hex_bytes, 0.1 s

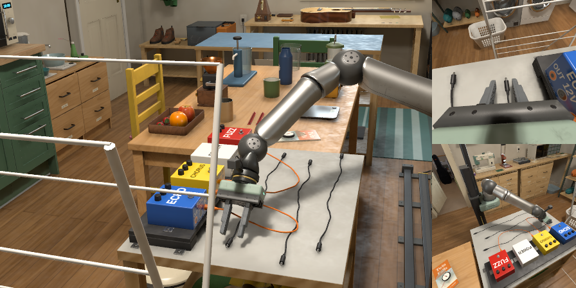R 14 676 1157, -27 71 -65, -92 0 39, 35. Base. Camera 712, -1 36 93, 100 4 0

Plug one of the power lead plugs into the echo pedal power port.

7CA7FE82A800800800AF7800800800
